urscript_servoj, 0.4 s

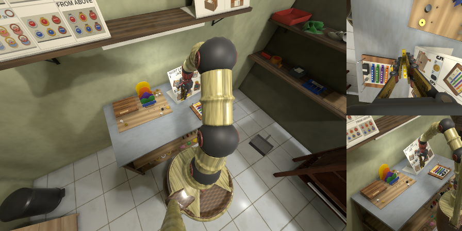R joints 25 14 28 91 1 46 52, 551 -233 141, 1 1 -100, 97 22 1, 9. Torso joints 191. Base. Camera 38 155 868, 46 -26 -85, -49 -87 0
servoj([0.4310, 0.2521, 0.4888, 1.5899, 0.0234, 0.8042, 0.8989])
rq_move(238)
set_torso([0.191])
set_base([0.000, 0.000, 0.0000])

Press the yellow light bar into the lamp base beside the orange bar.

servoj([0.6087, 0.3272, 0.4976, 1.5331, 0.0066, 0.7731, 0.9230])
rq_move(255)
